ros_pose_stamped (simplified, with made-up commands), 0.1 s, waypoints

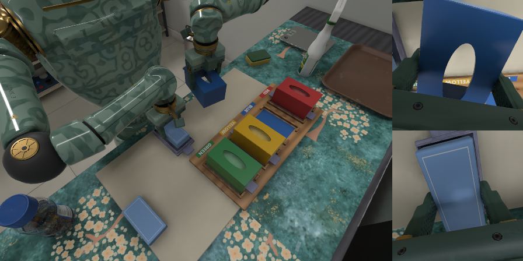R 372 -21 68, 0 0 -100, 1 -100 0, 56. L 361 155 159, -1 0 -100, 29 96 0, 82. Base. Camera 701 -209 609, -41 38 -83, 71 71 -2
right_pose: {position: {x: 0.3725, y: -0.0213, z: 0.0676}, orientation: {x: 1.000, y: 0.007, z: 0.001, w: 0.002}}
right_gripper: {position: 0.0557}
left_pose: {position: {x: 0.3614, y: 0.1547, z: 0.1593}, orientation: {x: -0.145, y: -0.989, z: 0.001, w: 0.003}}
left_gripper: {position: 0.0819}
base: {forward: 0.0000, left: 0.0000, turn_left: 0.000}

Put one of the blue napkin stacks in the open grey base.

right_pose: {position: {x: 0.3711, y: -0.0188, z: 0.0492}, orientation: {x: 1.000, y: 0.007, z: 0.001, w: 0.000}}
right_gripper: {position: 0.0496}
left_pose: {position: {x: 0.3616, y: 0.1542, z: 0.1589}, orientation: {x: -0.137, y: -0.990, z: 0.001, w: 0.004}}
left_gripper: {position: 0.0720}
base: {forward: 0.0004, left: 0.0005, turn_left: 0.001}
